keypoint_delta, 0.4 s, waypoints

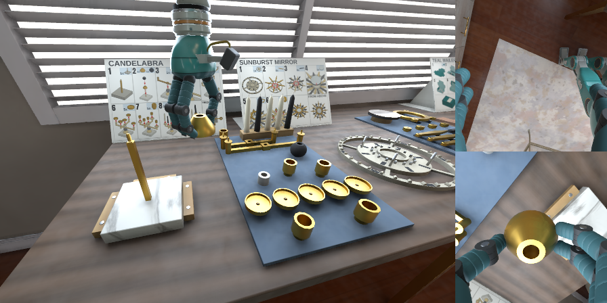R -56 122 320, -1 100 -1, -52 -1 -86, 50, tips 0 -35 145, 12 33 146, -12 32 146. L -452 -118 -257, 0 100 0, 83 0 56, 126, tips 0 75 145, 12 -74 147, -12 -74 147. Base. Head -34 30. Camera 279, 0 50 87, 100 0 0

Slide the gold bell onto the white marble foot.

R378444434495499489507501516t500532489i500474493m500475493 L500500500 B500500500
